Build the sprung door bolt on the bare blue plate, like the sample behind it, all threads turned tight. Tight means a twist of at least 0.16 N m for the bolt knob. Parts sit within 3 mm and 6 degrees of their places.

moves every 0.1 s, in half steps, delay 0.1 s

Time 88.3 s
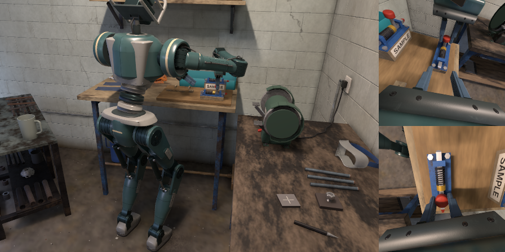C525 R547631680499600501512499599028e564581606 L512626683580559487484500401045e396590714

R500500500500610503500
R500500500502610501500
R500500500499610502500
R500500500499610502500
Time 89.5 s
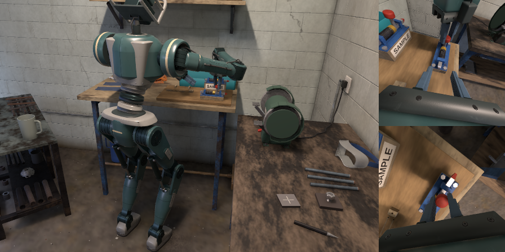C525 R547631679501600500550500414027e563585606 L512626683580559487484500401045e396591714

R500500500500610503500
R500500500502608501500
R500500500500610500500
R502500501499610502500
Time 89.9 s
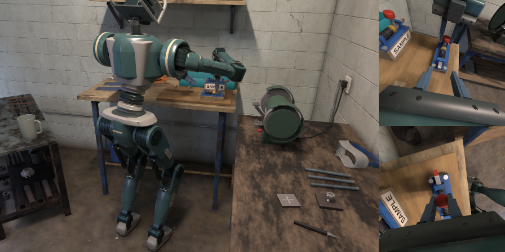C525 R547632679500600500471500404027e562587606 L512626683580559487484500401045e396591714

R502500501500610503500
R500500500500602500500
R500500500500564500500
R500500500500522500500
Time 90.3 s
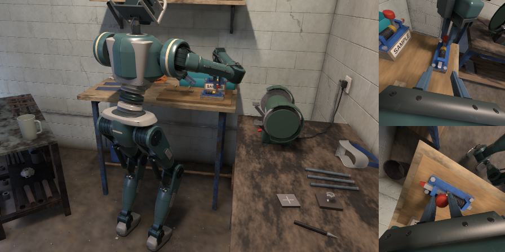C525 R547632680499600500411499454027e561590607 L512626683580559487484500401045e396591714

hold
hold
R500500500501454498511
R502500501501410498500
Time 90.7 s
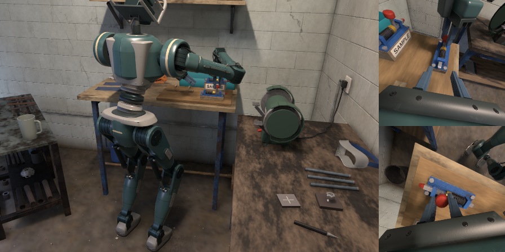C525 R547632679499600500413499451027e561590607 L512626683580559487484500401045e396591714

R502500501500394497500
R500500500501392498500
R500500500501392498500
R500500500501392498500
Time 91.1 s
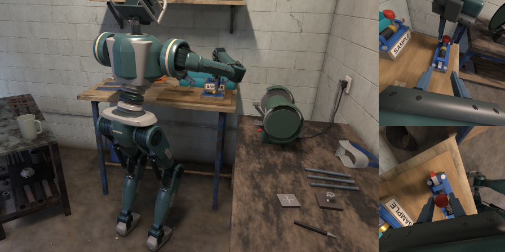C525 R547632680500600500474500403038e562588606 L512626683580559487484500401045e396591714

R500500500501392498500
R500500500501392498500
R500500500501392498500
R500500500501392498500
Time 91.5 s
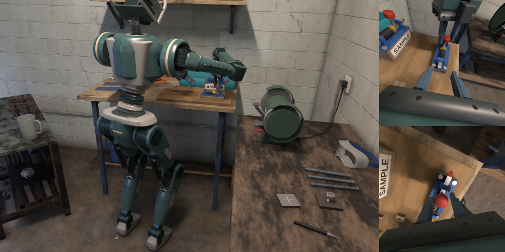C525 R547632680500600501561501421038e563586606 L512626683580559487484500401045e396591714

R500500500501392498500
R500500500501392498500
R500500500500392497500
R499500502500392497500
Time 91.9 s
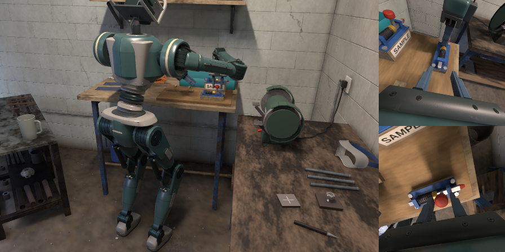C525 R547632679500600501600500491038e563584606 L512626683580559487484500401045e396591714

R499500502500392500500
R500500500500392500500e503486500
R501500498501394498500
R500500500501394498500
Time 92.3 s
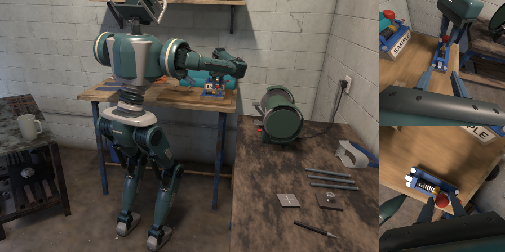C525 R547632680500600501581500559038e563583606 L512626683580559487484500401045e396591714

R500500500501392498500
R500500500501392498500
R500500500500392500500
R500500500500406500485
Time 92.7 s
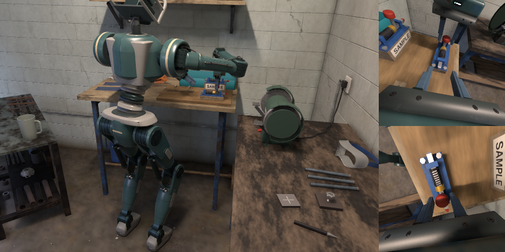C525 R547632680499600501513499599038e564581605 L512626683580559487484500401045e396591714

R500500500500484500500
R500500500500566500500
R500500500500602500500
R500500500499610502500
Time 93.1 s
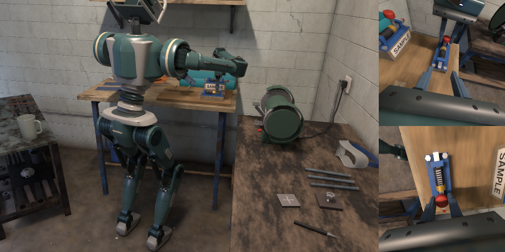C525 R547632680499600501518499598029e564581606 L512626683580559487484500401045e396591714

R500500500499610502493
R500500500499610502500
R500500500499610502504
R500500500499610502500
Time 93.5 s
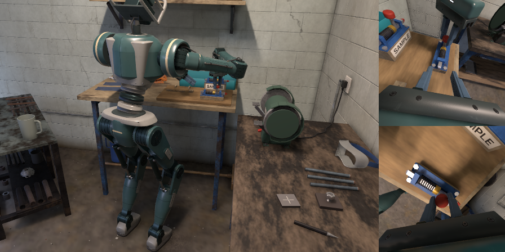C525 R547632680500600501590500544028e563583606 L512626683580559487484500401045e396591714

R500500500500610503500
R500500500500610503500
R500500500499608502500e500500500
R500500500499608502500
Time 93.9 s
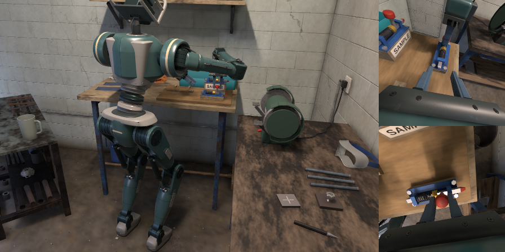C525 R547632680500600501596500472028e563585606 L512626683580559487484500401045e396591714

R500500500500610503500
R500500500500610503500
R500500500500608503500
R500500500502608501500
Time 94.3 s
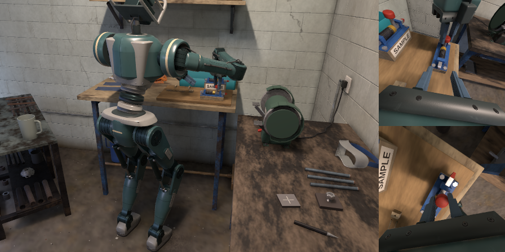C525 R547632679500600500545500411028e563585606 L512626683580559487484500401045e396591714

R500500500500610500500
R499500502499610502500
R499500502500610503500
R500500500500608503500
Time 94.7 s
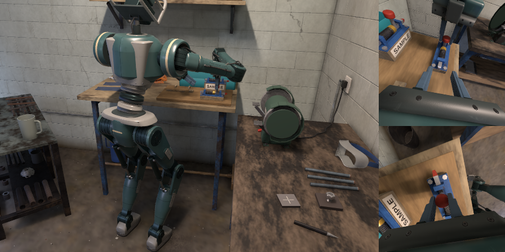C525 R547632680500600500464500407028e562588606 L512626683580559487484500401045e396591714

R502500501499602502500
R502500501500590500500
R502500501500556500500
R500500500500522500500
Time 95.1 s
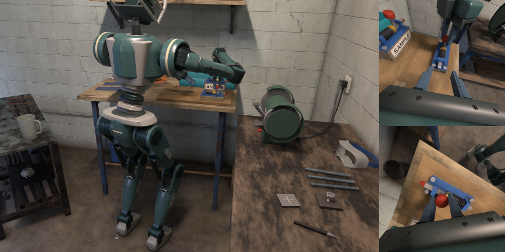C525 R547632680500600500413500451029e561590607 L512626683580559487484500401045e396591714

R500500500
hold
R500500500500502500518
hold
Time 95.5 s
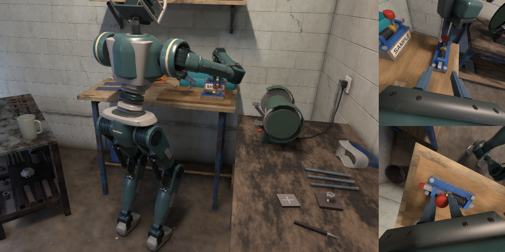C525 R547632680500600500411500454029e561590607 L512626683580559487484500401045e396591714

hold
hold
R500498500
R500490500500494500500
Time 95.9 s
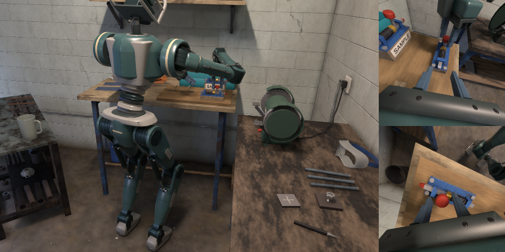C525 R547632680500600500411500455046e561590607 L512626683580559487484500401045e396591714

R500476500501488498500
R500456500505482497500
R498442499509478492500
R498436496517480486500
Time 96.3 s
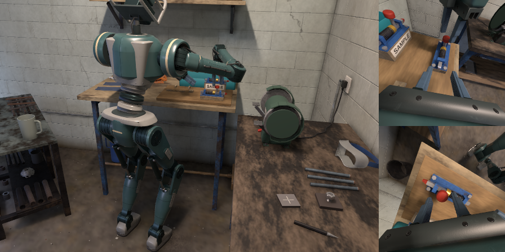C525 R547623680503600504417504444046e562586606 L512626683580559487484500401045e396591714

R498436496526482483500
R498442496527484481500
R500446497524486481500
R498460499519490487500
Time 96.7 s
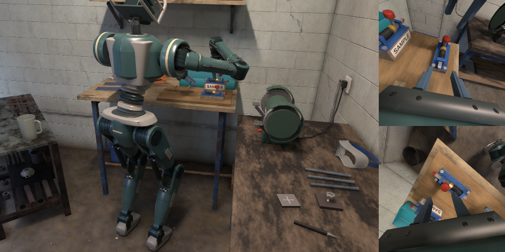C525 R546611679513597522426524438046e565583601 L512626683580559487484500401045e396591714

R498474499511494494500
R500488500505498497500
hold
hold
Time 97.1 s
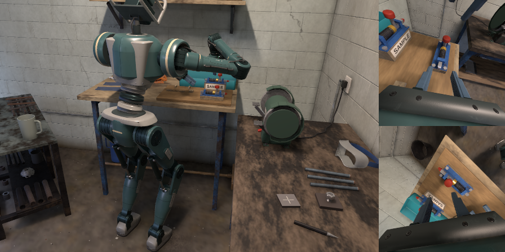C525 R546606679517594530430533437046e566581598 L512626683580559487484500401045e396591714

hold
hold
hold
hold
